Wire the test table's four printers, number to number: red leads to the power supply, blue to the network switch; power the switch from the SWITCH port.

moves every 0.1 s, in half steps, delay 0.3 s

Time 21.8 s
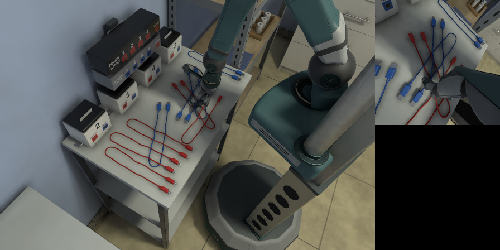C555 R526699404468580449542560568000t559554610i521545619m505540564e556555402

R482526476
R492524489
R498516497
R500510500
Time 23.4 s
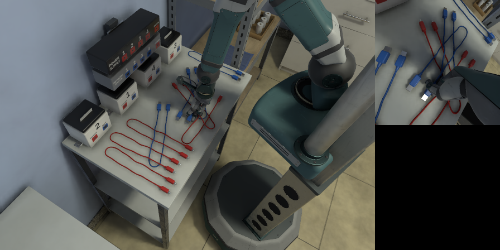C555 R521705398471580447539560570000t548556612i520548621m505540564e549561398

hold
R498502501i500497499
hold
R494504502t492504500
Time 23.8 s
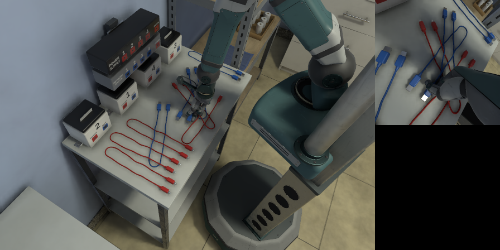C555 R521705398471580447539560570000t548555613i520547621m505540564e549561398

R492504503
hold
R497502502i500499499
hold
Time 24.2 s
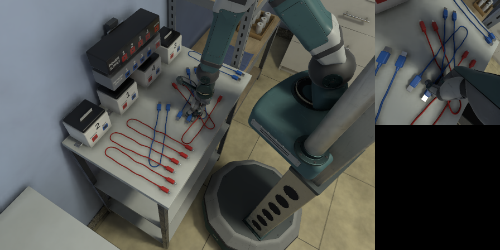C555 R521706398471580447539560570000t549555613i520546621m505540564e549561399

R498500501
hold
R498500501
hold
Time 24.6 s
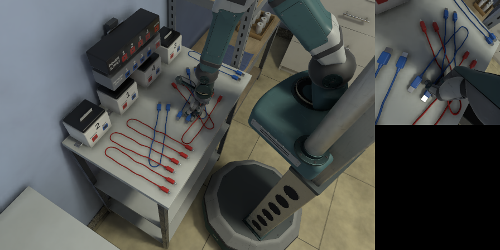C555 R520706398471580448539560570000t549555613i520545620m505540564e548561399

hold
hold
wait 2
Rt490507499
hold
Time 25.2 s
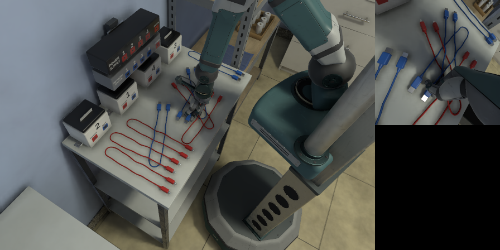C555 R520706398471580447539560570000t549555612i520546620m505540564e548561399

Rt490508499
Rt489507499
Rt489506500
Rt489504501
hold
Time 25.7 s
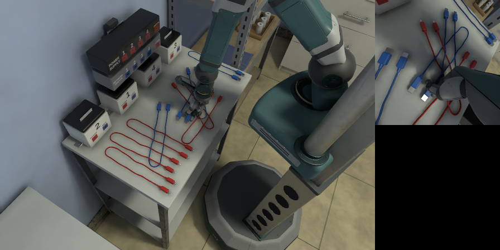C555 R520706398471580447539560570000t548556612i520546621m505540564e548561399

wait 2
R500494500
R501484502
R503468510500504500500
R505456521500510500500
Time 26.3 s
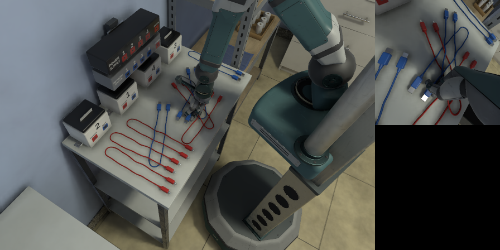C555 R520706398471580448539560570000t548556613i520547621m505540564e548561399

R510450537500518500500
R511450549500524500500
R508464539499518498500
R505480521499510498500
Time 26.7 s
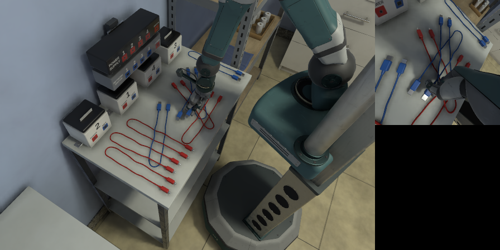C555 R521699401468580449542560568000t548556613i520548621m505540564e553556399

R501494509
R500498503500502500500
R500500500
hold
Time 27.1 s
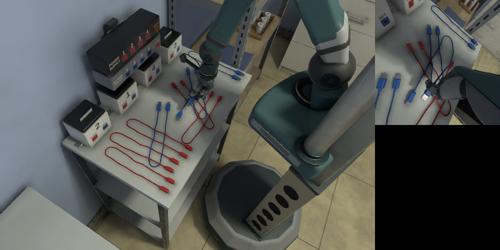C555 R522692408463580453550560562000t548556613i520548621m505540564e561551401

R501498502
R501488509500506500500
R505472521500516500500
R509452543500532500500
R514440564500546500500
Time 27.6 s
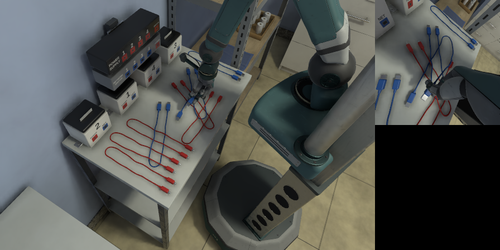C555 R522692409463580453550560562000t548556613i520548621m505540564e561551401

R517446584500558500500
R517460599500566500500
R516472607499568498500
R516482610499568498500
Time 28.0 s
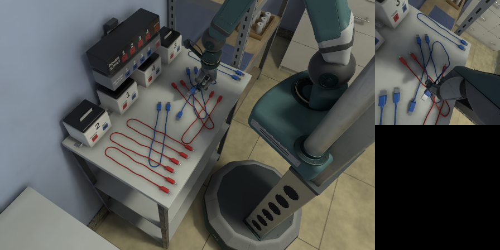C555 R523683417454580462562560551000t548556613i520548621m505540564e569546402

R516500610500568500500
R515520608500566500500
R512540605500564500500
R509554605500562500500
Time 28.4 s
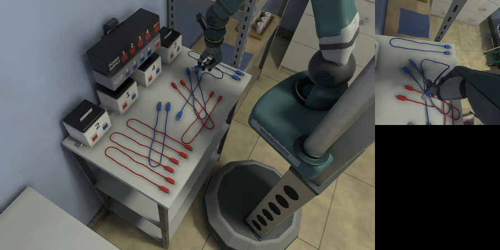C555 R526677440442580487579560516000t548556613i520548621m505540564e575545408

R499558597500554500500
R486558587500548500500
R462554570500536500500
R443550554501526502500
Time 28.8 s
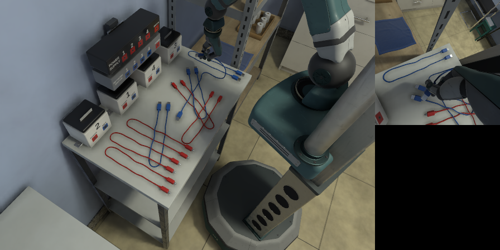C555 R528683463443581514578559479000t548556613i520548621m505540564e571553421

R439540539501516502500
R444530531501510502500
R456516525
R467508519
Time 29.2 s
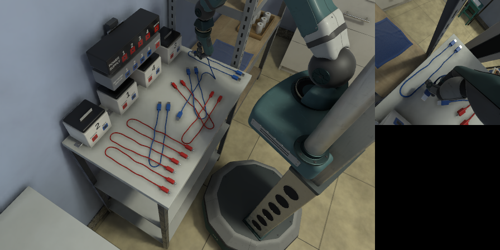C555 R521695479449581529570559459000t548556613i520548621m505540564e563566432

R481502511
R491502504501498502500
hold
R500500500
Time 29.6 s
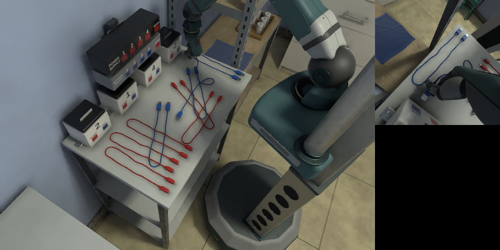C555 R513699484450581532568559456000t548556613i520548621m505540564e558574435

hold
hold
R494498505506502505500
R486496508511504512500
R485498506509502509500
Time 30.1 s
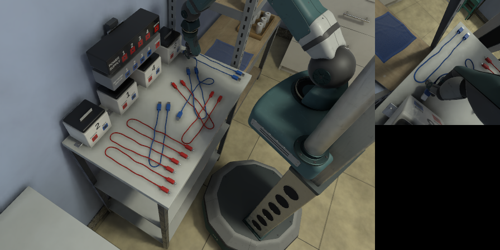C555 R511699485450580532568559457000t548556613i520548621m505540564e558575435

R488498507
R489500508
R489500508
R488502507
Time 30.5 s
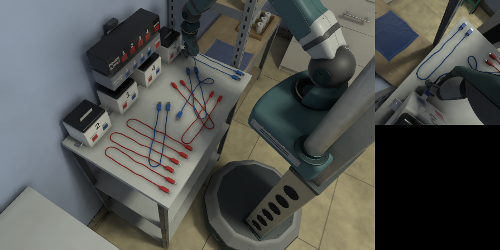C555 R508699486446576536564565459000t548556613i520548621m505540564e558574435

R484502509
R482504513
R481504514
R484506512
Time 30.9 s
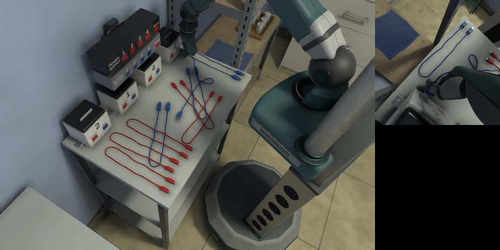C555 R507699487446576536564565459000t548558612i520549622m505540564e557576435

R489504508
R490504507
R488506507
R488504507
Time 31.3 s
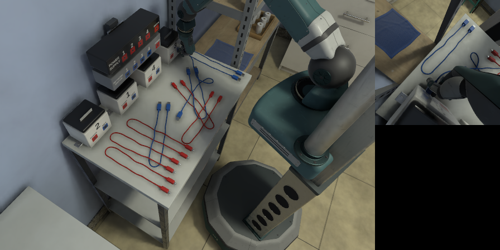C555 R504699489446576537564565459000t549561610i520547621m505540564e556577435

R490502507
hold
hold
R497502502
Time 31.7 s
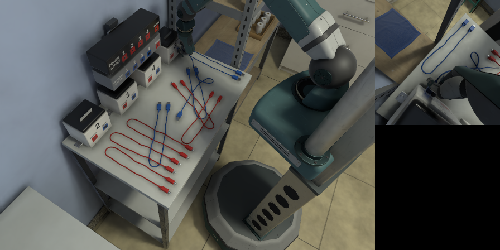C555 R504699489447576537564565458000t549562609i520547621m505540564e555578436

R503500498
R505500496
hold
hold
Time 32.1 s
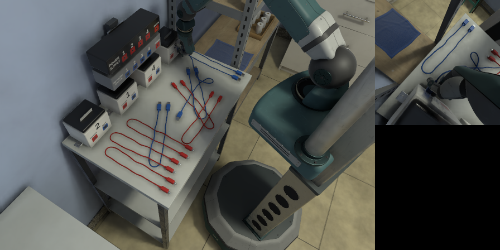C555 R504699489446576537564565458000t549561609i520548621m505540564e556578435

hold
hold
Rt511478507i501498498m500500508
Rt511474507i501499498m501500507
Rt506474508m501501507
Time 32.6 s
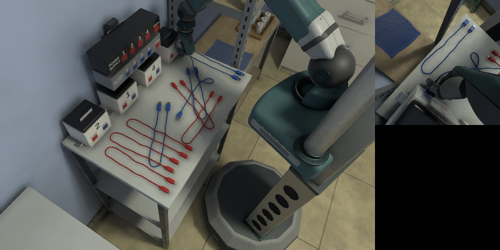C555 R504699488446576537564565459000t549560610i520546621m505540564e556577435

Rt509488501i501500499m500502508
Rt509501496m500502508
R500498503t511506493i500501501m500502507
Rt510507492i499499501m500501506
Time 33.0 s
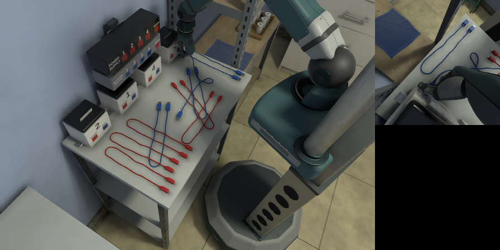C555 R504699488446576536564565459000t558539617i521545619m506540571e556577435

Rt509506493i499497500m500500505
Rt505503497i499497500m500499504
Rt501501499i499498500m500499504
Rm500499504
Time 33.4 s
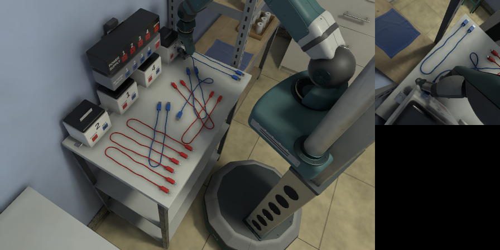C555 R505699488446576537564565459000t570542611i521545619m506542581e556577435

Ri500502500m500499504
Ri501503500m500499507
R506492498501502502500i502505500m500499508
R514486495501504502500i503505500m500499507
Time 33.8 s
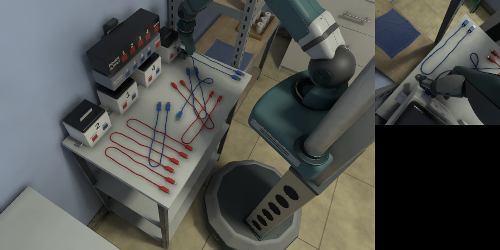C555 R505699488446576537564565459000t574545608i520543620m506541586e556577435

R528484497502504503500m500500508
R542488499505502504500i501502502m499501508
R547498503505502504500i499500503m499501508
R540508503505500504500i498497501m500502508
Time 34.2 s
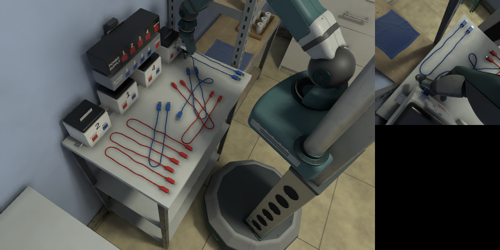C555 R506697487446575538563566458000t574545608i522547619m506540597e557575434

R522514503i498496499m500502508
R507514502m500503507
Ri500499499m499503507
Rm500503506
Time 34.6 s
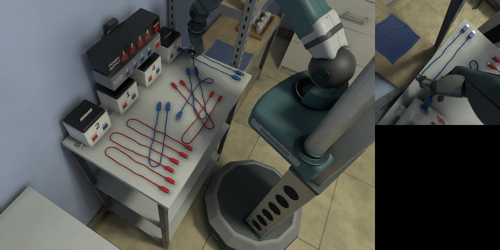C555 R514697488444572541560569460000t574544608i521548621m505541606e561571435

hold
Rm500501502
hold
hold
R497504502
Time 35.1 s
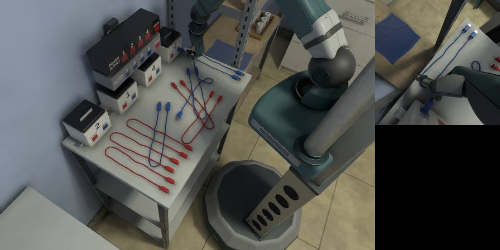C555 R515699488444572541560569460000t574545608i521545620m505546617e561571435

R492508506
R487506509
R483502510
R484500509i500501500m500501500
R484500509m500501501
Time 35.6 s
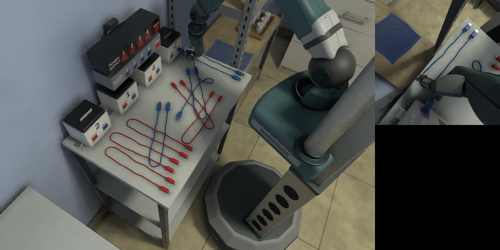C555 R514699489444572541560569460000t574545608i521545620m505546618e561572436

Ri499501500m500499501
R487502509i499500500m500497501
Ri499499500m500496502
R487502509i500498499m500494501
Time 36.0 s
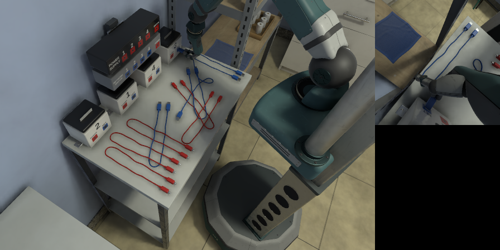C555 R513699490444573541561569460000t574545608i521546620m505548618e560574436

Ri500497500m501493501
Ri501497499m501492499
Ri501500500m500493498
Ri501503501m499493496
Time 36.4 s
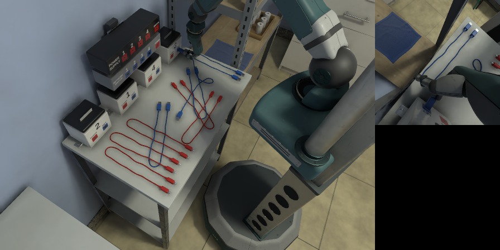C555 R513699489444573540561569460000t574545608i520546620m504547619e560573436

R486502515501502502500i501508503m498494494
R488502514i500512505m498495493
R495496506501500502500i499514506m499495493
R503490498501496502500i498515506m499495493
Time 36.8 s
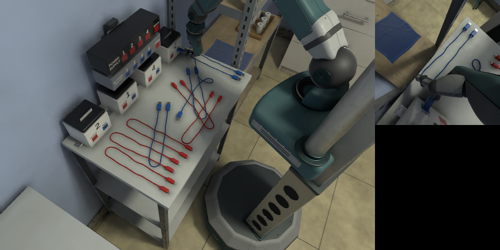C555 R513699489445573540561568460000t574545608i520541618m507546620e560573436

R507492475500492500500i498512506m500498499
R505494459500490500500i500505503m500503504
R497510455500490500500i502493499m500504506
R498526457499492498500i501490496
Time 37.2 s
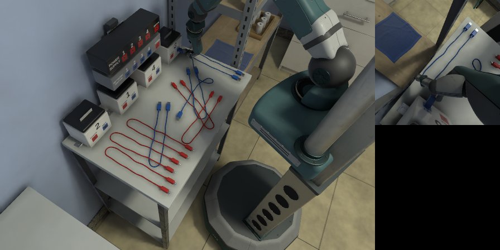C555 R512698490444572541561569461000t574545608i520551622m505542612e560572435

R506530461i499493496
R512530469i499496497
R524526475i499500499
R535520477498496497500i500504502
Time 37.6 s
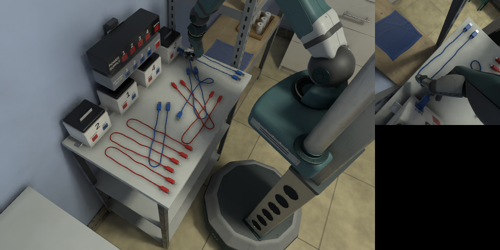C555 R513699485441571538562570465000t574545608i521547622m505545617e560571434

R547516473
R558514468498498497500
R562510467499498498500
R553506478502496499500
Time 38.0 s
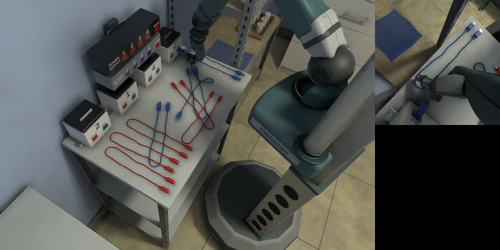C555 R516703485441571538563570466000t574545608i520536615m505543616e560572435

R549506479502494499500i500501500m499503501
R550504473500494497500m499507503
R549504469500492497500m498511505
R541504468502492499500m498514506
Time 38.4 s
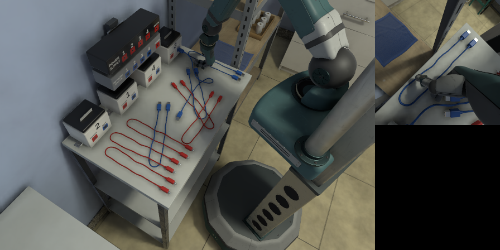C555 R527705479441572537564569467000t574544608i520544620m505543616e564569435

R534502465502492499500m499516507
R530496463500492500500m500518508
R521478467500492500500m502519509
R510460473500492500500m503516508
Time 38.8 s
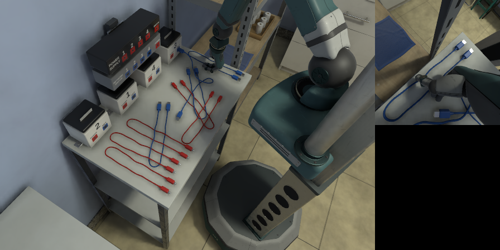C555 R536705474440573534567569471000t574544608i520545619m505544616e567566435

R501456482500494500500m502504504
R497464490500494500500m499489496
R498480497m498485493
hold
